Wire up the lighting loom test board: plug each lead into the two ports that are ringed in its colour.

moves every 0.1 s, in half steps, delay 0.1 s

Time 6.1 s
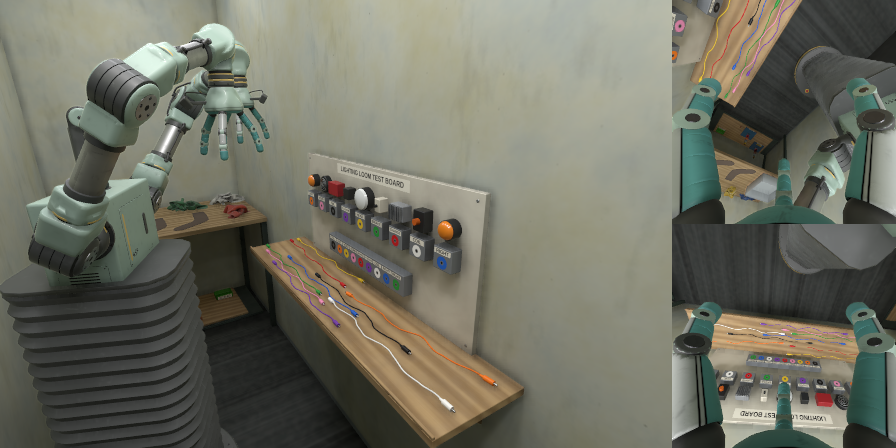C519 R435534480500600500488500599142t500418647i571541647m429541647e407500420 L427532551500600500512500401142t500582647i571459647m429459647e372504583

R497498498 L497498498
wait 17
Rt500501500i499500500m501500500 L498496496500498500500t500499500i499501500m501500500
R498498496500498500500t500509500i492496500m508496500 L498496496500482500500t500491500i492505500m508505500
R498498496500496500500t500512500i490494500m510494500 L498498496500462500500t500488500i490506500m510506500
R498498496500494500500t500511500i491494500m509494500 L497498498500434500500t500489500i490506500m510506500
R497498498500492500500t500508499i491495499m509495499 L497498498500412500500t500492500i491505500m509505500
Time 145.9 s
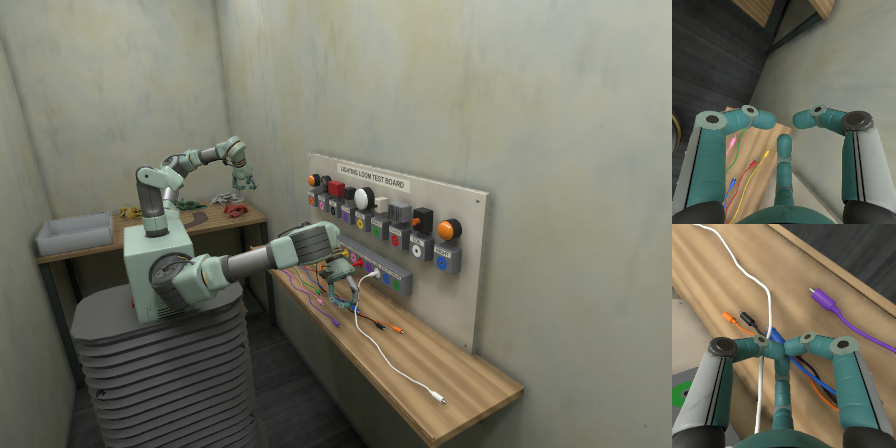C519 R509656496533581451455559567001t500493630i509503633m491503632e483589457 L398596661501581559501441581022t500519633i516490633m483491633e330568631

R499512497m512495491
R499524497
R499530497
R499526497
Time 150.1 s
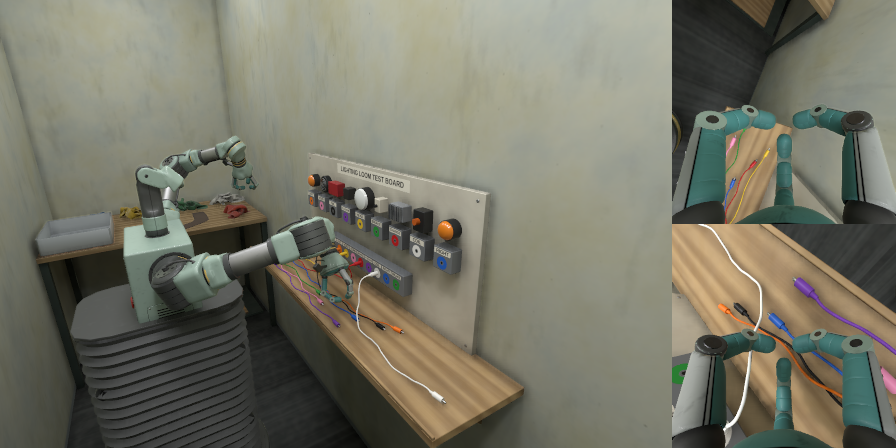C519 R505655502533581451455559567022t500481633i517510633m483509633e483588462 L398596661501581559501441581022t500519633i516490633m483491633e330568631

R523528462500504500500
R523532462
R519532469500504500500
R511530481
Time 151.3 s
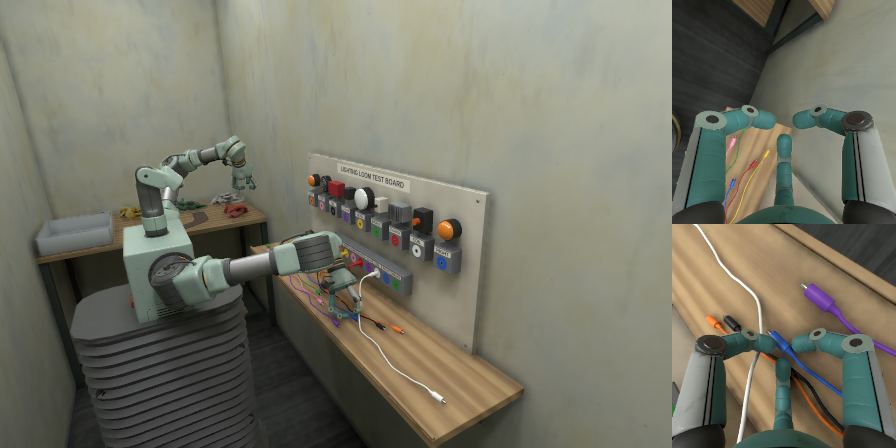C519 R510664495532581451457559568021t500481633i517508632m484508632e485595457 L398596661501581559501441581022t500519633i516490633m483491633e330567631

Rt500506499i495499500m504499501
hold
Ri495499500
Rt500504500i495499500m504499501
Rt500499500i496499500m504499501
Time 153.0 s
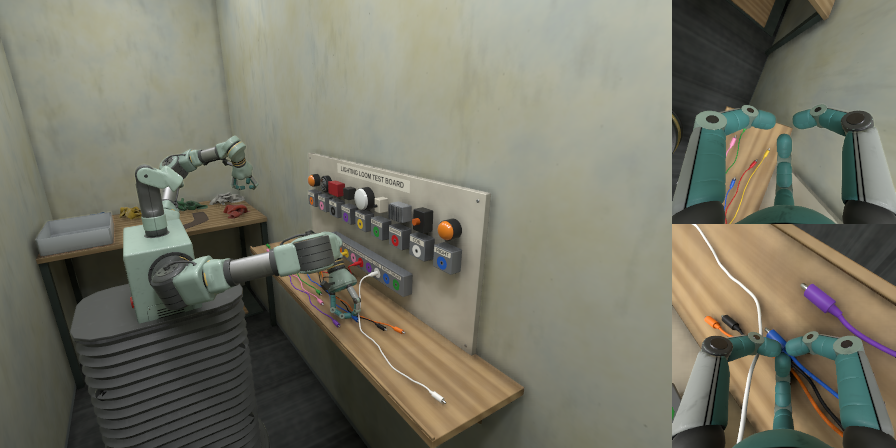C519 R510665495532581450457559568007t500488631i510505632m491504632e485595457 L398596661501581559501441581022t500519633i516490633m483491633e330568631

Rt500505498i491496494m509497494
R498506495
R500502496t500505499i490496493m510497493
R500492496
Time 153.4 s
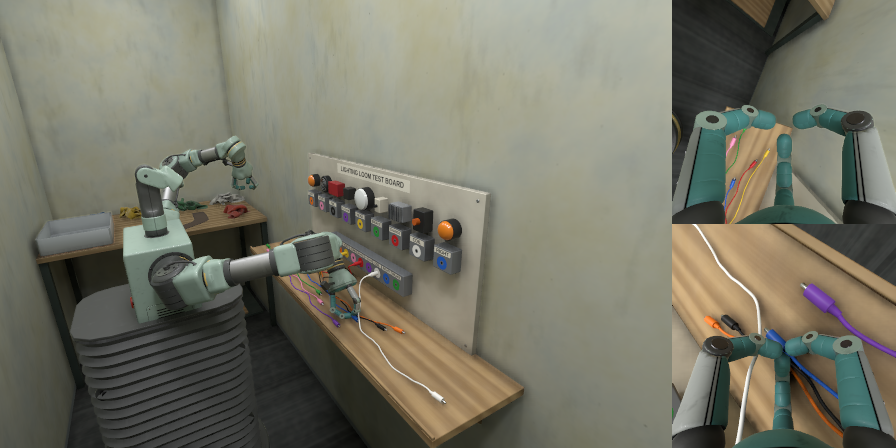C519 R510665495532581451457559568005t500489629i510504632m491503632e485595457 L398596661501581559501441581022t500519633i516490633m483491633e330567631

R498474495
R498456495t500503500i489496493m510496493
R497446496m511496493
R498456499
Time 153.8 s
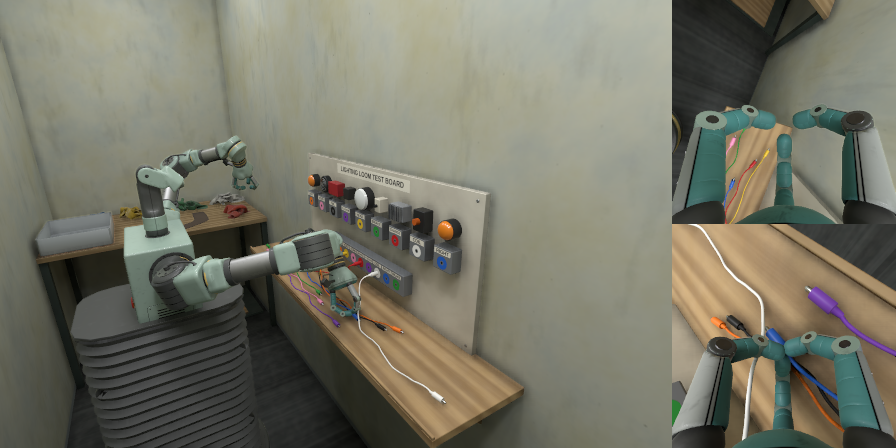C519 R510662494531581450457559568002t500493629i509504631m491503631e484593457 L398596661501581559501441581022t500519633i516490633m483491633e330568631

R498474499t500503499i489495492
hold
hold
hold
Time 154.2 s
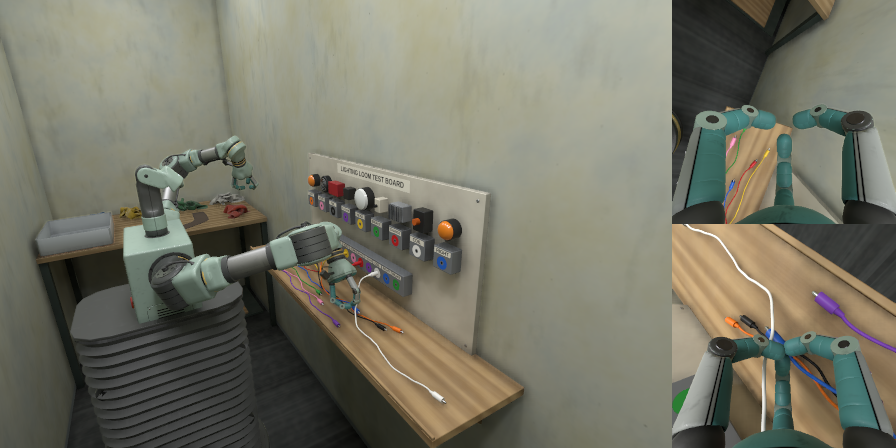C519 R510656494532581450457559568001t500493629i509504632m491503632e483589456 L398596661501581559501441581022t500519633i516490633m483491633e330568631

hold
R489496499500498500500
R479496500500494500500
R461494501500488500500
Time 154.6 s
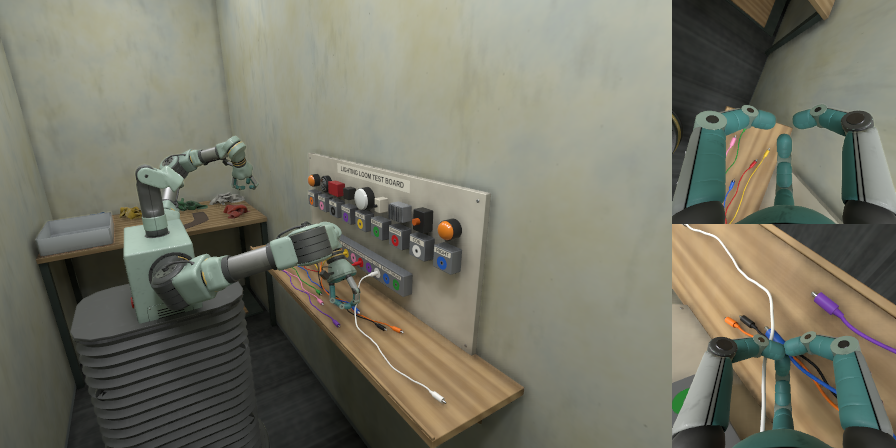C519 R509656495532581451456559568001t500493629i509503632m491503632e483589456 L398596661501581559501441581022t500519633i516490633m483491633e330568631

R447490501500484500500
R436484501498478499500
R437476502499472497500
R449468502499466497500
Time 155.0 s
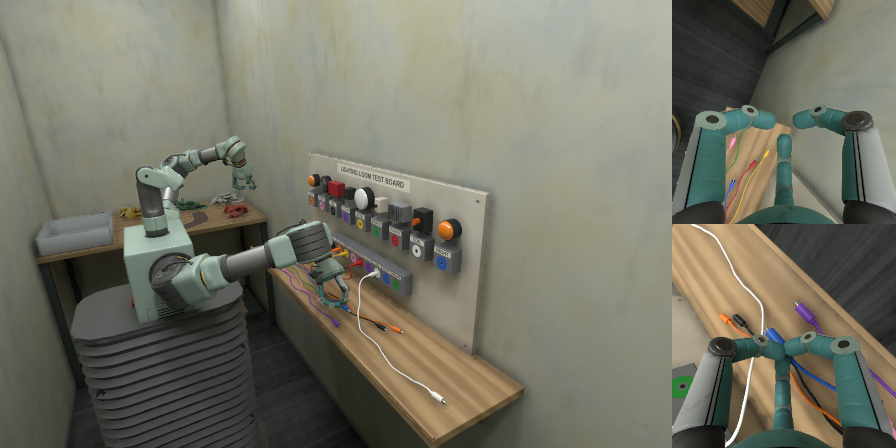C519 R499654495539580455448560561001t500493629i509503632m491503632e482586455 L398596660501581559501441581022t500519633i516490633m483491633e330568631

R468458501498464499500
R485450499496460498500
R496444498496458498500
R502442496497456496500
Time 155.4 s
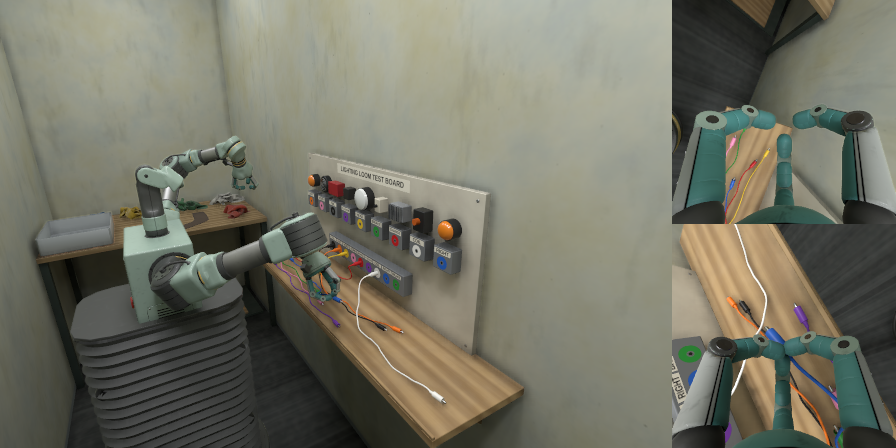C519 R496646496550579464436561546001t500493629i509503632m491503632e479579451 L398596661501581559501441581022t500519633i516490633m483491633e330568631

R505442496499458497500
R507444495499458497500
R511450497499458497500
R519460499499458497500
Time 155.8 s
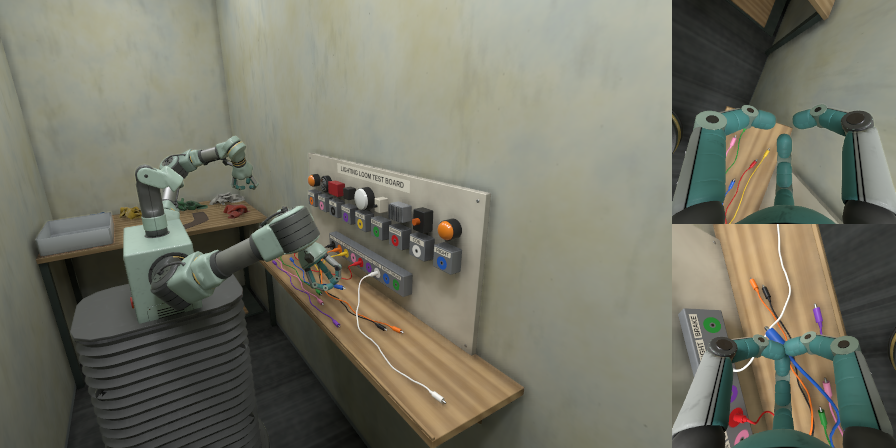C519 R497636496559578478427563527001t500493629i509503632m491503632e475574442 L398596660501581559501441581022t500519633i516490633m483491633e330568631

R528470499499458497500
R538480501500458496500
R546490503500458496500
R551496503500458496500
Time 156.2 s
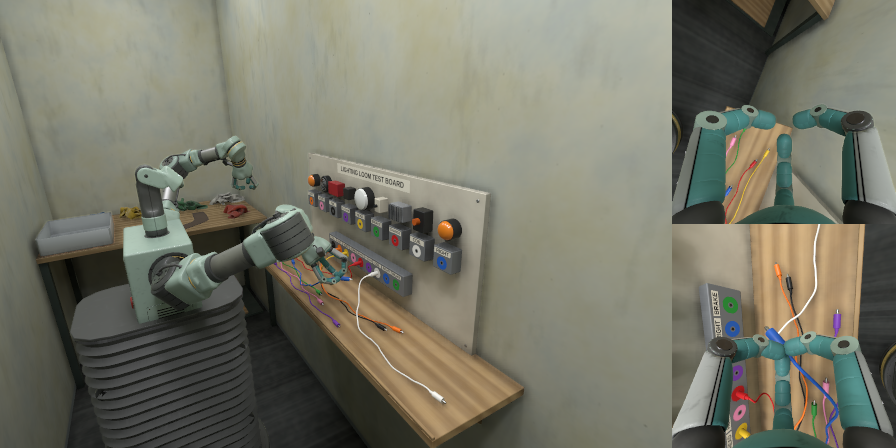C519 R504633497564576494424564507001t500493629i509503632m491503632e473576432 L398596660501581559501441581022t500519633i516490633m483491633e330568631

R551502503500458496500
R548508504500458496500
R546516503502458496500
R545520506502458496500
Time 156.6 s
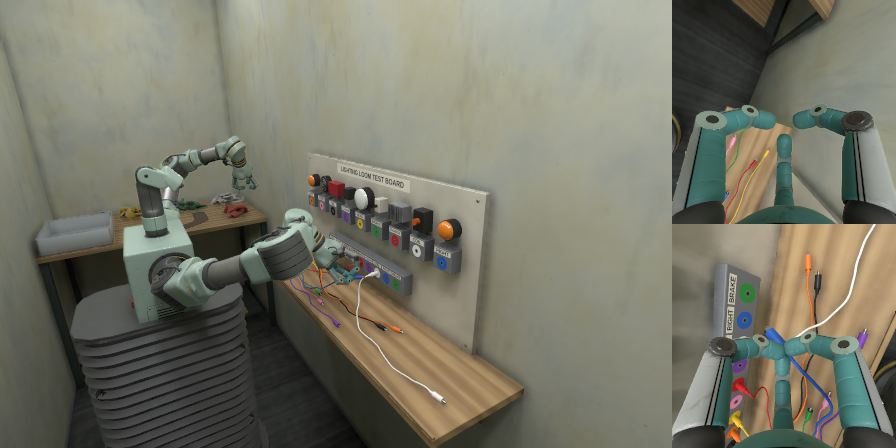C519 R513634499565575511426566488001t500493629i509503632m491503632e473584422 L398596660501581559501441581022t500519633i516490633m483491633e330568631

R542524507502458496500
R543522512502462496500
R542518514502466496500
R539514517501474498500
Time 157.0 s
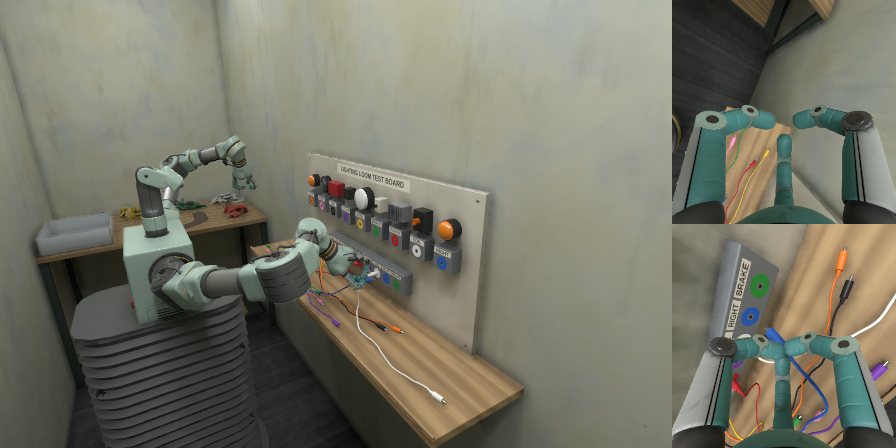C519 R521638501562574527432567471001t500493629i509503632m491503632e473592416 L398596660501581559501441581022t500519633i516490633m483491633e330568631

R534510517501480498500
R523506513501488498500
R514502508
R505500503
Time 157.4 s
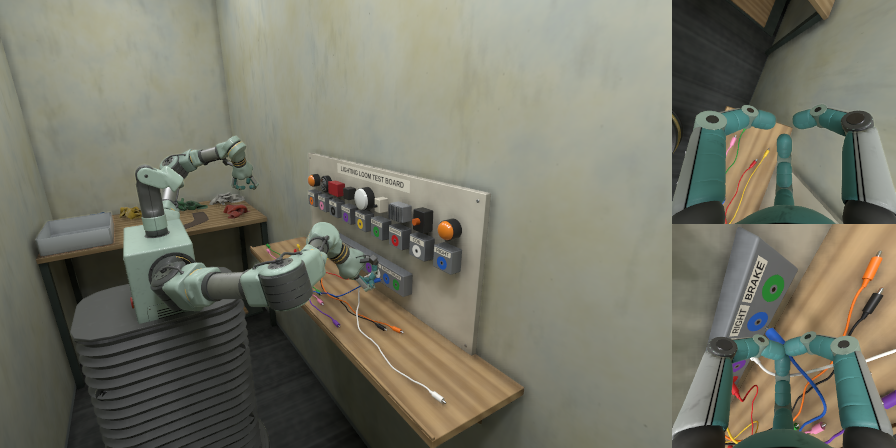C519 R526640504560573533436568465001t500493629i509504632m491503632e474595416 L398596660501581559501441581022t500519633i516490633m483491633e330568631

R504498502
hold
hold
hold
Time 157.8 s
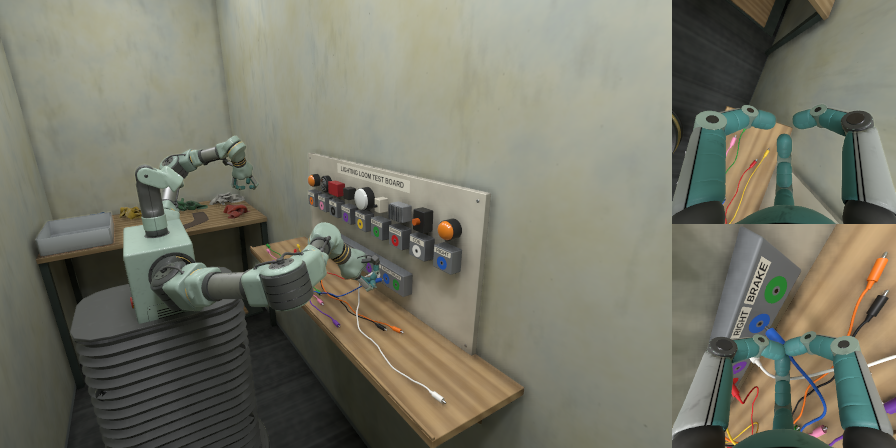C519 R526640504560573533436568465001t500493629i509504632m491503632e474595417 L398596660501581559501441581022t500519633i516490633m483491633e330568631

hold
hold
R496498498500498500500
R496498500
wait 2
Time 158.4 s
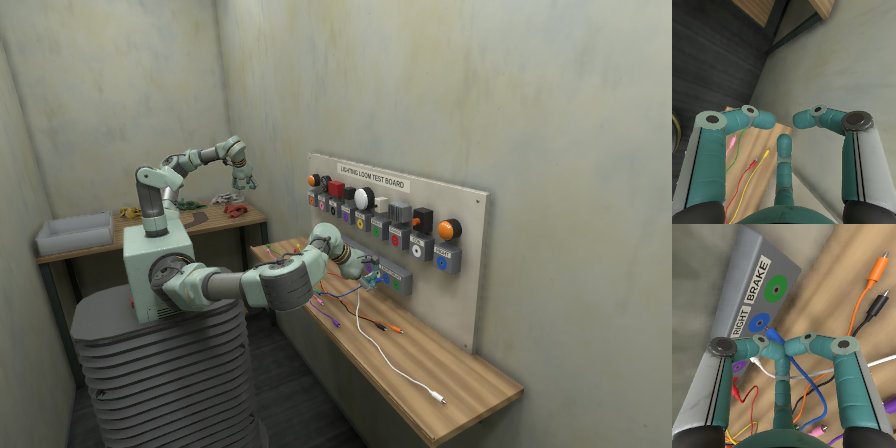C519 R526641504559573533436568464001t500493629i509504632m491503632e474595417 L398596660501581559501441581022t500519633i516490633m483491633e330568631

R498496499
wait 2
R509496505502500496500
R517498511503498495500
R517502514
R510506515502498496500
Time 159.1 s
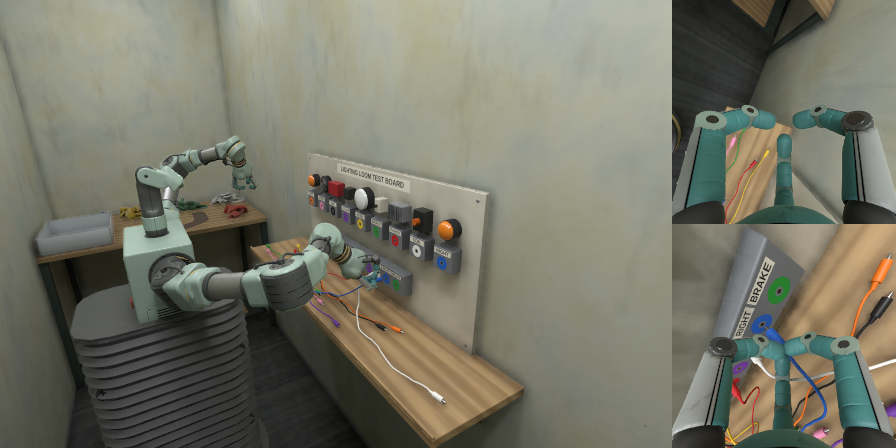C519 R528640506561572534437570465001t500493629i509503632m491503632e475595418 L398596660501581559501441581022t500519633i516490633m483491633e330568631

R505508512
R501508510
R503504506
R504500505
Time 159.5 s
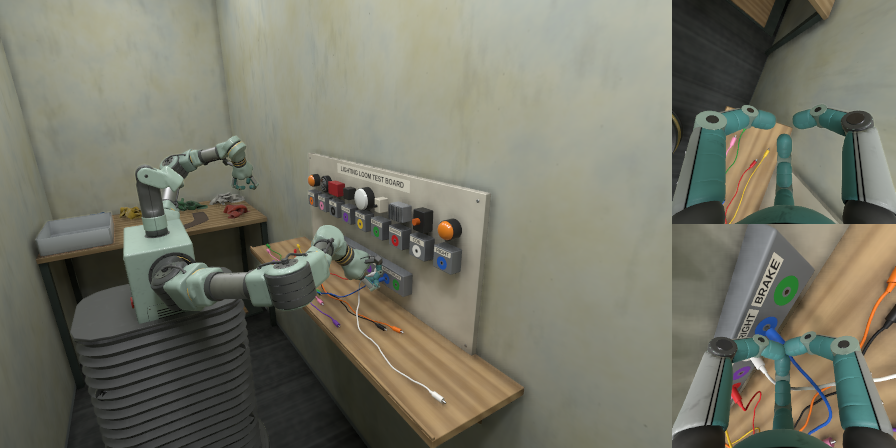C519 R529642508561571535438570465001t500493629i509504632m491503632e476596419 L398596660501581559501441581022t500519633i516490633m483491633e330568631

R506496501
R509492500
Rt500504499m512495492
hold
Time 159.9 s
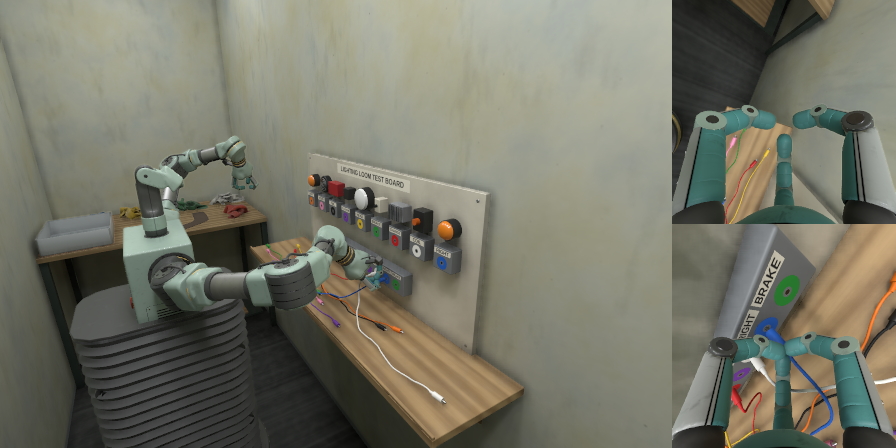C519 R530642508561571535438570465001t500493629i509504632m491504632e476596420 L398596660501581559501441581022t500519633i516490633m483491633e330568631

Ri488495492
Ri488494491m512494491
hold
R504496502
R507496504
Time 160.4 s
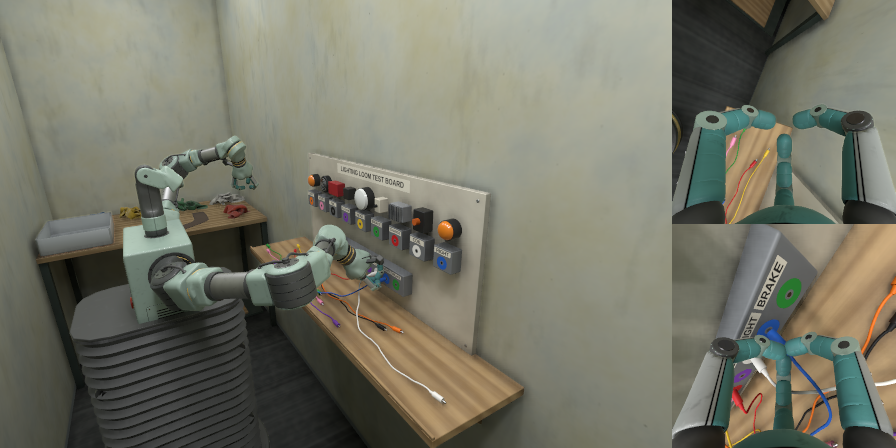C519 R530642508561571535438570465001t500494629i509505633m491504633e476596420 L398596660501581559501441581022t500519633i516490633m483491633e330568631

R514496508
R519494511
R525492513
R521494512
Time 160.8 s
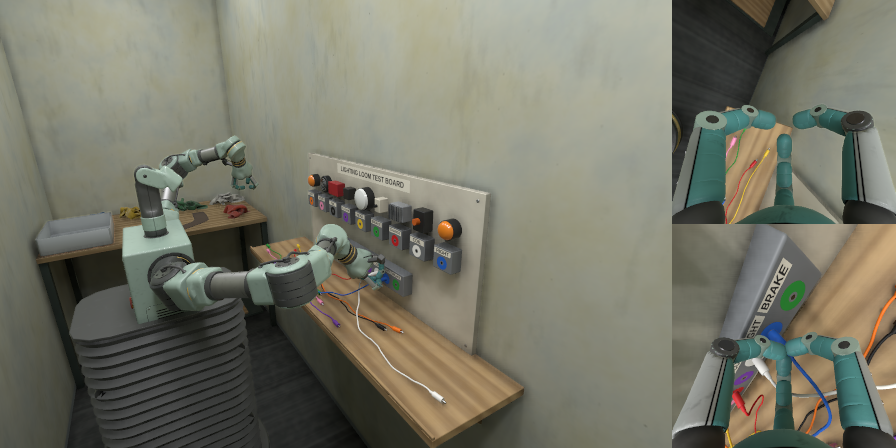C519 R532642509560572535438570465001t500495629i509506633m491506633e477596422 L398596660501581559501441581022t500519633i516490633m483491633e330568631

R516494509
R506498501
R496500495
R494500494
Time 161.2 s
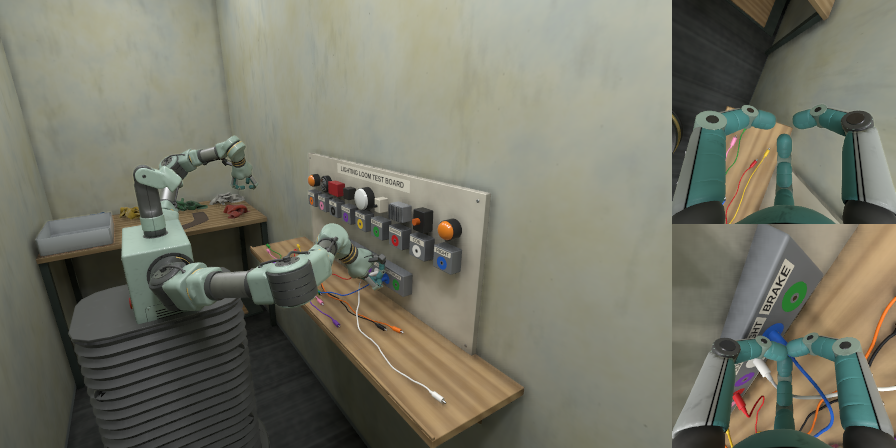C519 R532642509561571535438570465001t500495629i509506632m491506632e477596421 L398596660501581559501441581022t500519633i516490633m483491633e330568631

hold
R495498497
hold
hold
